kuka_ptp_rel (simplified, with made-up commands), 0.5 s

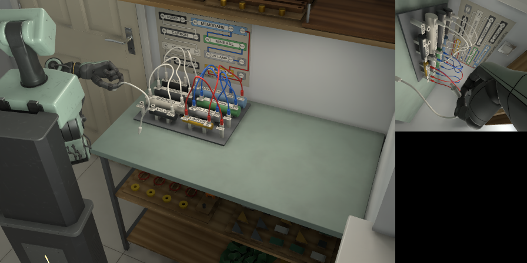R joints -31 32 104 -95 -110 -36, 540 13 287, -40 -88 -24, 91 -41 0, 0, tips 22 47 130, 25 64 130, 8 54 75, -13 51 67. Torso joints 576. Base. Camera -783 -624 1249, 74 18 -65, 21 -98 -4

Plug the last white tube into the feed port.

PTP_REL {A1 2.08, A2 2.19, A3 -5.42, A4 2.37, A5 1.29, A6 3.04}
